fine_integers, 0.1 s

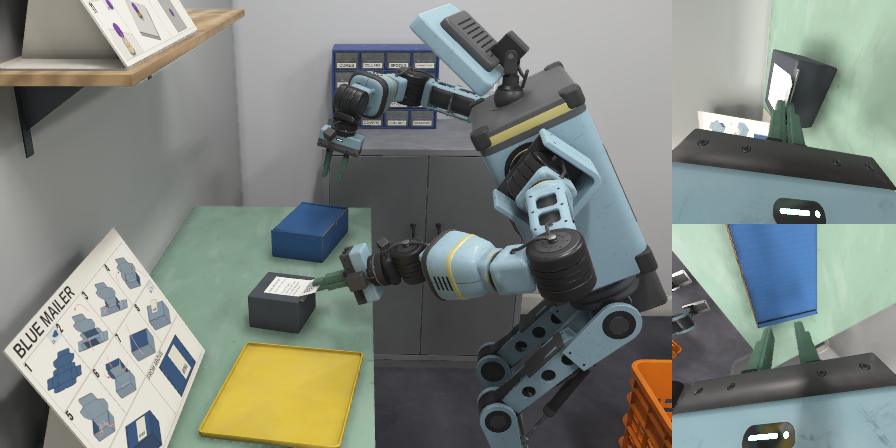R 557 -84 171, 24 -3 -97, 97 -7 24, 30. L 500 401 90, 92 -11 -37, -37 4 -93, 0. Base. Camera 246 1690 751, 16 -91 -37, -99 -17 0
55661,-8366,17063,21531,20034,2296,2957,50013,40084,9000,-14096,15825,-10765,9,0,0,0

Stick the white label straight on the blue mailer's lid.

55668,-8369,17059,21532,20034,2295,2957,49877,40119,11001,-14097,15819,-10736,5,7,2,1
